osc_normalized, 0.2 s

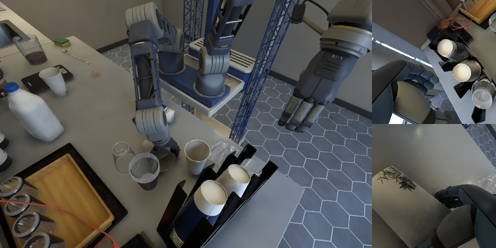R 628 241 45, 40 -6 -91, -90 16 -40, 81, tips 13 -14 101, 18 93 102, 3 94 104, -11 94 100. L 519 524 395, -14 -3 -99, -98 -13 14, 50, tips 12 -8 104, 18 -71 105, 3 -71 105, -11 -71 102. Camera 846 536 637, -50 -42 -75, -67 74 3

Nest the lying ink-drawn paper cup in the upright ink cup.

[0.005, -0.002, -0.013, 0.000, 0.000, 0.000, -1.00, 0.000, 0.000, 0.000, 0.000, 0.000, 0.000, 0.000, 0.000, 0.000, 0.000, 0.000, 0.000, 0.000, 0.000, 0.000, 0.000, 0.000, 0.000, -0.25, 0.000, 0.000, 0.000, 0.000, 0.000, 0.000, 0.000, 0.000, 0.000, 0.000, 0.000, 0.000]
